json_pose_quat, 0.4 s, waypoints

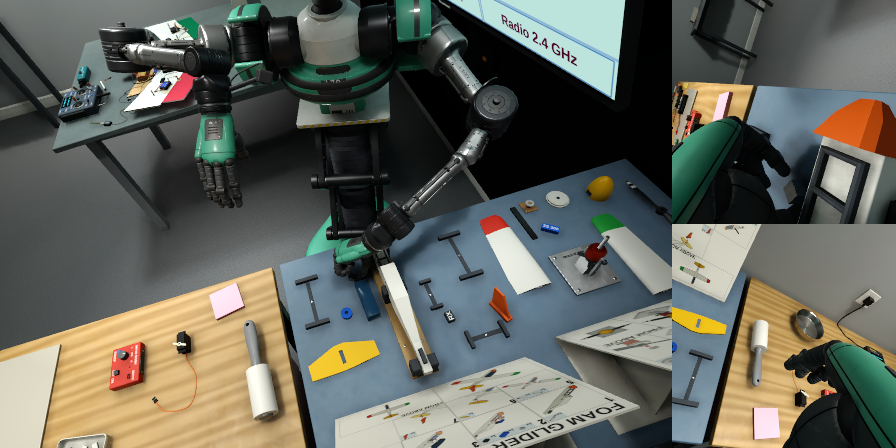R 471 -164 333, 0 0 -100, 100 0 0, 96, tips 15 -12 123, 21 106 124, 4 106 125, -13 107 122, -28 104 102. L 521 27 18, 32 -10 -94, 26 96 -1, 16, tips 15 -25 124, 15 -69 125, 6 -43 75, -10 -40 66, -21 -39 60. Base. Camera 984 132 861, -59 -14 -79, -5 99 -14
{"right": {"position": [0.471, -0.164, 0.333], "rotation": [0.001, -0.707, -0.707, 0.000], "gripper": 0.096, "thumb": [0.015, -0.012, 0.123], "index": [0.021, 0.106, 0.124], "middle": [0.004, 0.106, 0.125], "ring": [-0.013, 0.107, 0.122], "little": [-0.028, 0.104, 0.102]}, "left": {"position": [0.521, 0.027, 0.018], "rotation": [0.170, 0.131, 0.976, -0.028], "gripper": 0.016, "thumb": [0.015, -0.025, 0.124], "index": [0.015, -0.069, 0.125], "middle": [0.006, -0.043, 0.075], "ring": [-0.010, -0.040, 0.066], "little": [-0.021, -0.039, 0.060]}, "base": [0.000, 0.000, 0.000]}

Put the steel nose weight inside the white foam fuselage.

{"left": {"position": [0.521, 0.027, 0.016], "rotation": [0.170, 0.135, 0.976, -0.029], "gripper": 0.012, "thumb": [0.015, -0.030, 0.124], "index": [0.014, -0.065, 0.125], "little": [-0.020, -0.039, 0.060]}}
